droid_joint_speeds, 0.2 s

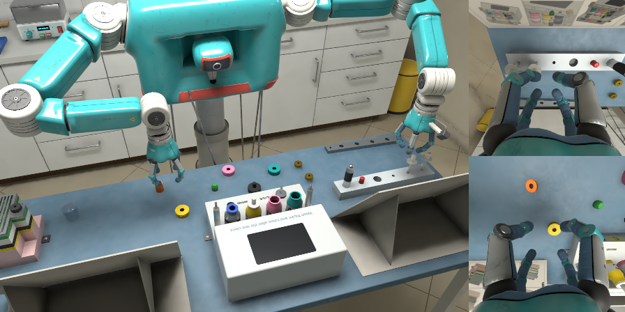R joints 59 52 -78 132 67 -84 47, 291 -181 130, -1 1 -100, 71 70 0, 58, tips 0 -36 123, 36 0 123, 0 36 123, -36 0 123. L joints 50 91 -72 99 -87 65 -26, 385 519 150, -1 0 -100, 71 -71 0, 29, tips 0 21 123, 21 0 123, 0 -21 123, -21 0 123. Torso joints 589. Base. Camera 1069 -171 838, -74 18 -65, 25 97 -2

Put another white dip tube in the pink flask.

[0.00, 0.00, 0.00, 0.00, 0.00, 0.00, 0.00, 0.54, 0.000, 0.000, 0.000, 0.000, 0.000, 0.000, 0.000, 0.000, 0.000, 0.000, 0.000, 0.000, -0.15, 0.00, -0.02, -0.27, 0.09, -0.14, -0.33, 0.76, 0.000, 0.000, 0.000, 0.000, 0.000, 0.000, 0.000, 0.000, 0.000, 0.000, 0.000, 0.000, 0.000, 0.000, 0.000, 0.00]
